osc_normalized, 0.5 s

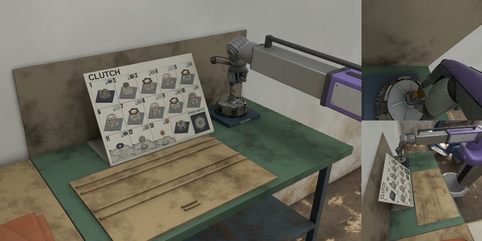R 882 39 108, -1 0 -100, 80 -60 -1, 0, tips 15 34 122, 16 63 122, 7 32 70, -8 28 64, -17 31 56. Base. Camera -258 863 656, 80 -42 -44, -46 -89 1

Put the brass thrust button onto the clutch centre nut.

[-0.002, 0.001, -0.026, 0.000, 0.000, 0.000, 0.99, 0.010, 0.000, 0.000, 0.000, 0.000, 0.000, 0.000, 0.000, 0.000, 0.000, 0.000, 0.000, 0.000, 0.000, 0.000, 0.000, 0.000, 0.000]
